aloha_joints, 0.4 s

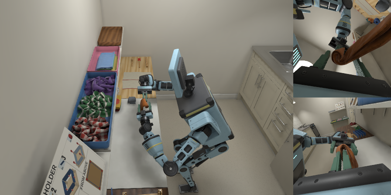R joints 93 35 -34 117 107 -64 -18, 454 -36 316, 1 96 -29, 100 -1 -1, 7. L joints 84 38 -48 117 139 -29 139, 460 1 301, 0 -97 24, 94 -9 -34, 73. Torso joints 314. Base. Camera 516 1232 1348, -5 -78 -62, -100 4 2
[1.465, 0.664, -0.836, 2.040, 2.428, -0.499, 2.428, 0.66, 1.625, 0.617, -0.588, 2.050, 1.860, -1.111, -0.310, 0.06, 0.314, 0.000, 0.000, 0.000]

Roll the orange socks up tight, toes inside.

[1.469, 0.660, -0.839, 2.038, 2.425, -0.495, 2.430, 0.61, 1.625, 0.617, -0.588, 2.050, 1.860, -1.111, -0.310, 0.07, 0.314, 0.000, 0.000, 0.000]
